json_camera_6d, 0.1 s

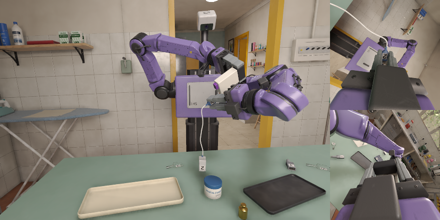R 266 -137 604, 41 57 -71, -43 -57 -70, 59. L 163 -26 574, -56 -3 83, -42 -85 -32, 19. Base. Camera 379, -4 -98 -21
{"right": {"position": [0.266, -0.137, 0.604], "rotation": [0.807, -0.590, -0.014, -0.427, -0.569, -0.703], "gripper": 0.059}, "left": {"position": [0.163, -0.026, 0.574], "rotation": [-0.713, 0.527, -0.462, -0.420, -0.849, -0.319], "gripper": 0.019}, "base": [0.000, 0.000, 0.000]}

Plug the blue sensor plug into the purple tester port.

{"right": {"position": [0.277, -0.158, 0.596], "rotation": [0.801, -0.587, 0.118, -0.369, -0.638, -0.676], "gripper": 0.049}, "left": {"position": [0.158, -0.055, 0.564], "rotation": [-0.673, 0.619, -0.404, -0.398, -0.764, -0.508], "gripper": 0.000}, "base": [0.000, 0.000, 0.000]}
